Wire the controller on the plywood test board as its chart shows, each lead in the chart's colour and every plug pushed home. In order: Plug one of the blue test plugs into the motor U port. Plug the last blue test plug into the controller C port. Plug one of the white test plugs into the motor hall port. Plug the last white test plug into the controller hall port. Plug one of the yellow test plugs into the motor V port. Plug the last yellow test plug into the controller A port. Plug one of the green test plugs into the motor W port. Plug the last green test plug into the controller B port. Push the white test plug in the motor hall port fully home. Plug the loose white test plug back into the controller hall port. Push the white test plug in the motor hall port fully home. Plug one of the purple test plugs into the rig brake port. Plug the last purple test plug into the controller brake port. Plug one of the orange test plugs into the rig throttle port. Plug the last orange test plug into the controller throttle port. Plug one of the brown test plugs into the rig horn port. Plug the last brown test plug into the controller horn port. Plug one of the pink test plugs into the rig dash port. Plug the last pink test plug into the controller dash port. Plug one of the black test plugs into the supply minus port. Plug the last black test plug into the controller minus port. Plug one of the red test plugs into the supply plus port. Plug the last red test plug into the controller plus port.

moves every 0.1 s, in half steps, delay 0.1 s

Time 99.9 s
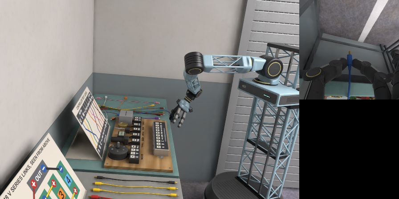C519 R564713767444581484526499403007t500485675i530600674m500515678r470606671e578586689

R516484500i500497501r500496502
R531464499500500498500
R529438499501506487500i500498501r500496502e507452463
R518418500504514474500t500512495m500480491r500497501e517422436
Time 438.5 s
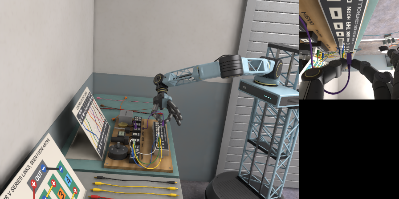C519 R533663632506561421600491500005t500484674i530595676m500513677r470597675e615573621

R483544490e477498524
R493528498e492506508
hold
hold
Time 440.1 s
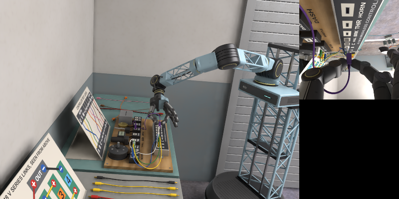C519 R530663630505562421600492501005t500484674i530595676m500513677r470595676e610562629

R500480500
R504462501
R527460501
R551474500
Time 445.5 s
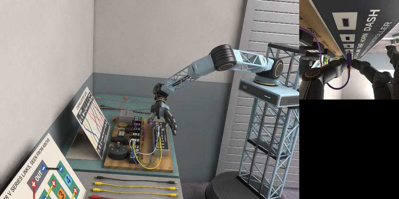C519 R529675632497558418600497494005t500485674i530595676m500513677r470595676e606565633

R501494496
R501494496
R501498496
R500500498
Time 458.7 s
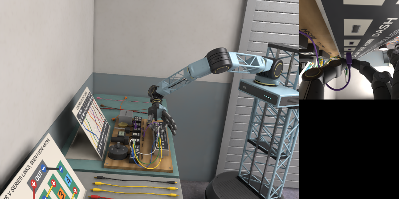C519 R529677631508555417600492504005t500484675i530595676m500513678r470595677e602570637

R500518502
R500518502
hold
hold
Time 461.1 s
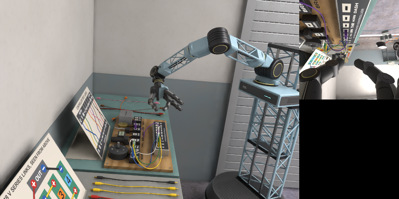C519 R530649651507555417600492504022t500477676i530624657m500522678r470624657e601544650

hold
hold
hold
Rt500493503m500507502
Rt500476507m500527506
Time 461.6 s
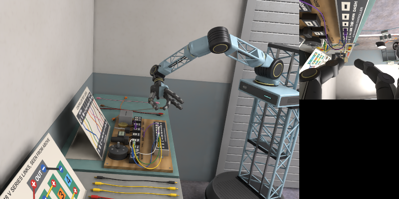C519 R530648651508555417600492504022t500477676i530625657m500522678r470624657e601544651

Rt500451506m500547505
Rt500443499m500553499
Rt500452494m500545494
hold
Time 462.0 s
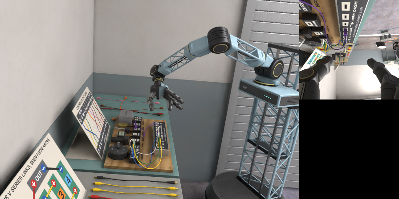C519 R530648651508555417600492504102t500438683i530625657m500564684r470624657e601544651

Rt500485495
Rt500492497
Rt500497499m500500499
R503500514t500502499m500496499
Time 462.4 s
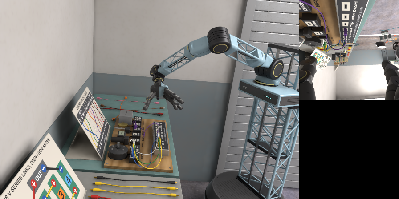C519 R530648651508555417600492504152t500410677i530625657m500590678r470624657e601544651

R509500529t500507500m500493500e493488522
R511498536t500509500m500491500e491474537
R511498534t500510500m500490500e492478535
R507500521t500510500m500489500
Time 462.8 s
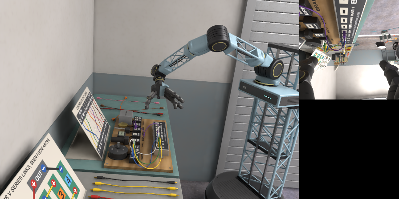C519 R532648656508555417600492504144t500415676i530625657m500583678r470624657e600541655

Rm500489500
Rt500506500m500489500
Rt500506499m500489500
Rt500507499m500489500
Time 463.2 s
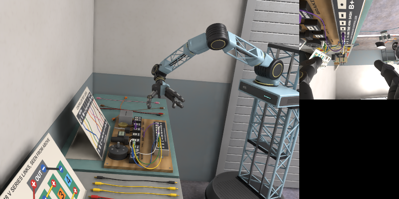C519 R533648658508555417600492504121t500425677i530625657m500569678r470624657e599540657

Rt500507499m500489500
Rt500508500m500489500
R499500504t500508500m500488500
R497502513504500499500t500509500m500488497
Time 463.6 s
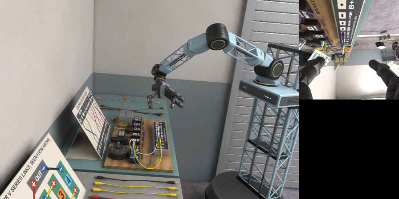C519 R533648658508555417600492504100t500432676i530625657m500556678r470624657e599540657

R492506527506500500500t500509500m500488492e495498512
R486510545509502502500t500510500m500489487e489500521
R481516565513502503500t500510500m500490485e487498530
R479518580517502504500t500509500m500490489e484500537
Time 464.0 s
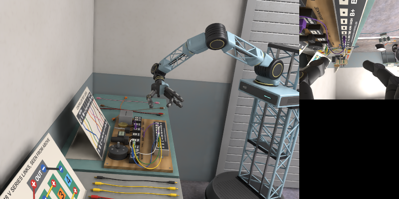C519 R532649662508558419600492504078t500440676i530625657m500542673r470624657e598540660

R476520595521504503500t500509496m500490495e483500541
R476520611524504504500t500510490m500491498e481500546
R476522628526504504500t500511486m500494500e480500552
R479522639528504503500t500511485m500496500e481500556
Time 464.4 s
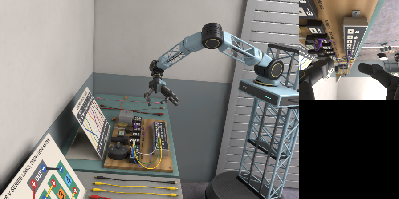C519 R526654684504570428600494501051t500454673i530625657m500528660r470624657e594540669

R481520649530504505500t500510490e482500560
R484516659532504504500t500509495e484500562
R490514667533504502500t500507499e485500565
R496512672535504501500t500506500e487500565
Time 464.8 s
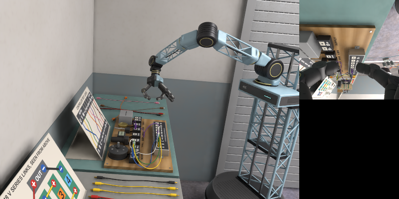C519 R522659717501583444600497497034t500467658i530625657m500524660r470624657e590541683

R499506671535502501500t500501502e491498562
R507502667533502502500t500503500e492500560
R512498662532502502500e494500557
R513496651529502501500e497500554
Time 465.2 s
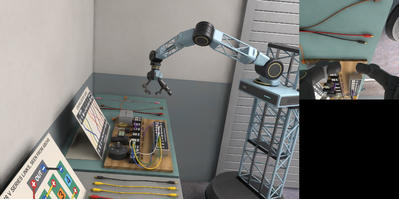C519 R522660749500593463600499496030t500471658i530625657m500524660r470624657e587541698

R516494638529502499500e498500550
R517492626527500500500e500500541
R517490609523500501500e500500535
R516490589518502500500e501500529
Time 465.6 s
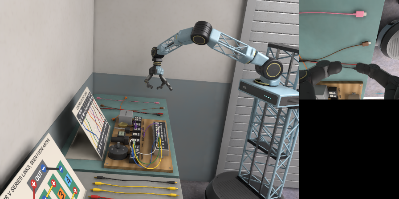C519 R526659785499599484600500495028t500473658i530625657m500524660r470624657e586541710

R513492567514502499500e501500520
R509494545510500500500e501500512
R506498523e501500504
R502500508
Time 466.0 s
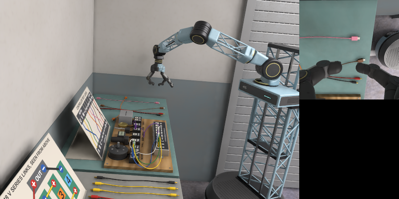C519 R528658800500600493600500494028t500473658i530625657m500524660r470624657e587542716

R500500500502500500500
hold
hold
hold
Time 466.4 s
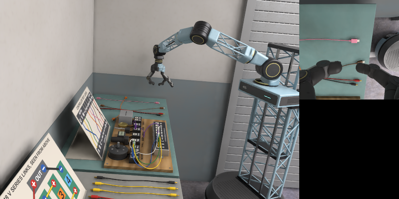C519 R529658802500600495600500495028t500473658i530625657m500524660r470624657e587542716

B507500500
B519500500
B532500499
B543500499
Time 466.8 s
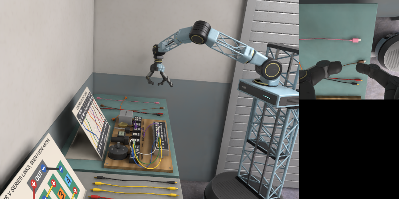C519 R526657801499600495600500494028t500473658i530625657m500524660r470624657e583542715

B552500499
R500500500 B559500499
B563500499
B564500499
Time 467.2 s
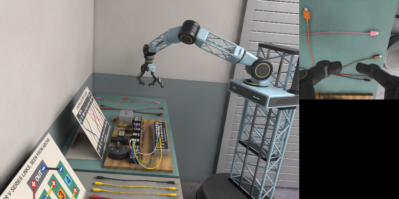C519 R506657793500600495600500494028t500473658i530625657m500524660r470624657e564542706

B563500499
B559500498
B552500499
B542500499
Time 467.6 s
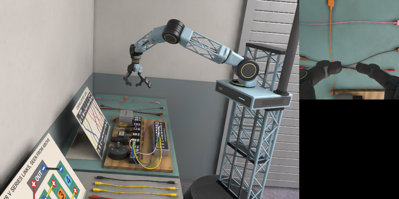C519 R482658783500600495600500494028t500473658i530625657m500524660r470624657e539542696

B530500499
B518500500
hold
hold
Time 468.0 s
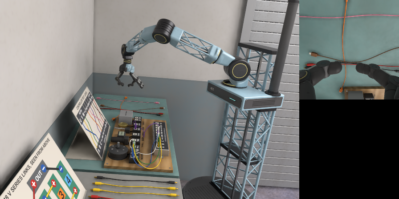C519 R469658778500600495600500494028t500473658i530625657m500524660r470624657e526542691

hold
hold
hold
hold
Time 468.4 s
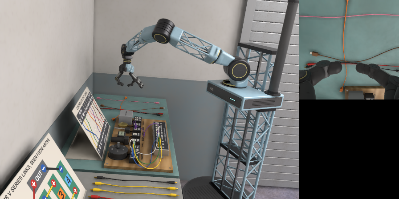C519 R469658778500600495600500494028t500473658i530625657m500524660r470624657e526542691

R501506518504500499500
R500512539509500496500
R499520562514500492500
R498524579518502491500
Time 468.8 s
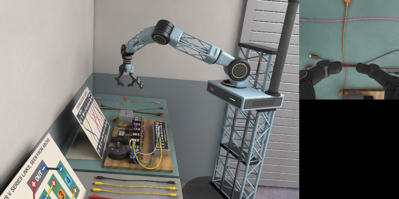C519 R469659782501600498600499494028t500473658i530625657m500524660r470624657e525545692

R497532592522502490500
R498536604526500489500
R498540606526500489500
R499542601524502490500
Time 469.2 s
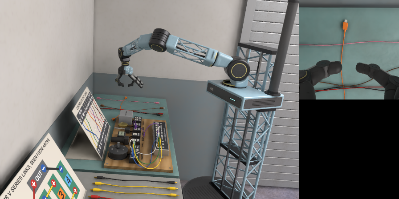C519 R469664798508599511599492492028t500473658i530625657m500524660r470624657e522559700

R498552573519502493500
R500560539512500497500
R500554515
R501540504
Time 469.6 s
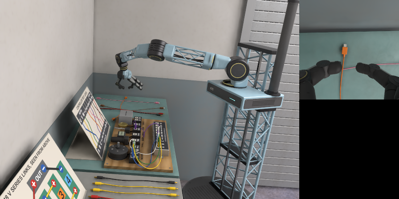C519 R469676818516595525599486490028t500473658i530625657m500524660r470624657e521575709

R500522500
hold
hold
hold
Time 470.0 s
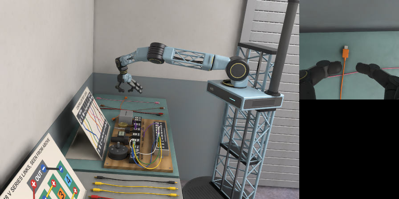C519 R469682818516595526599486490028t500473658i530625657m500524660r470624657e520579709

R499514504500504500500
R501530510502508500500
R502546514502512500500
R500548515500514500500
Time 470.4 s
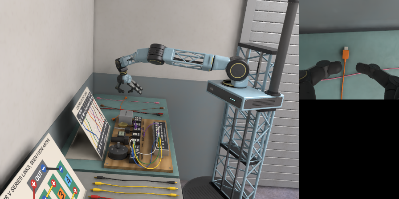C519 R469685819517595526598486487028t500473658i530625657m500524660r470624657e521582711

R501544512
R500532506500502502500
R500516500
R499504498
